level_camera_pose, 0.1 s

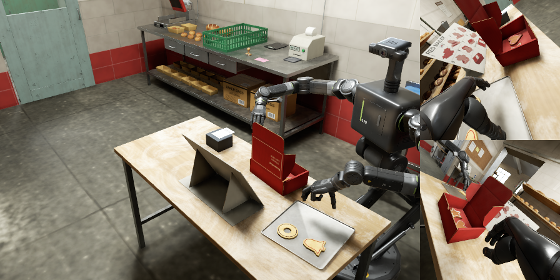R 241 906 1651, -10 91 -41, -21 -42 -88, 10, tips 15 34 124, 21 59 125, 4 59 125, -12 60 121, -27 62 110. L 420 960 1114, -1 100 1, 86 1 -50, 96, tips 15 12 123, 24 -106 124, 6 -106 125, -10 -40 66, -21 -39 60. Base. Camera 1879, -2 50 86, 100 4 0
R560726663490591459479458412010t500500500i500500500m500500500r500500500l500500500 L605740529499600501586501450096t500500500i500500500m500500500r500500500l500500500 B500500500

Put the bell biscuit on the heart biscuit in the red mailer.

R560726663490590459479457412009t500500499i500500499 L602742515498600500585501448096t500501500
